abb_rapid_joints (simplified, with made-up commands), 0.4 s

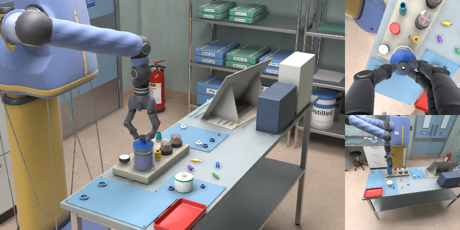R joints 108 42 -116 118 -72 5 142, 665 -217 148, -1 0 -100, 93 38 -1, 27, tips 0 -25 176, 15 24 178, -15 24 178. Torso joints 804. Base. Camera 1766 -1875 1052, -46 80 -38, 87 50 0
MoveAbsJ [108.1,41.9,-116.3,118.2,-71.6,5.4,142.0], v10, fine, tool0;
g_MoveTo 26.9;
Set_thumb [0.0,-25.3,176.4];
Set_index [15.2,24.1,177.6];
Set_middle [-15.2,24.0,178.0];
Set_torso [803.8];
Set_base [0.0,0.0,0.0];

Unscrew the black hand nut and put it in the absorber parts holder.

MoveAbsJ [108.3,41.7,-116.6,118.1,-71.4,5.6,133.8], v10, fine, tool0;
g_MoveTo 8.8;
Set_thumb [0.0,-10.0,171.3];
Set_index [15.2,12.7,174.5];
Set_middle [-15.2,12.1,174.4];
Set_base [0.0,-0.1,0.0];
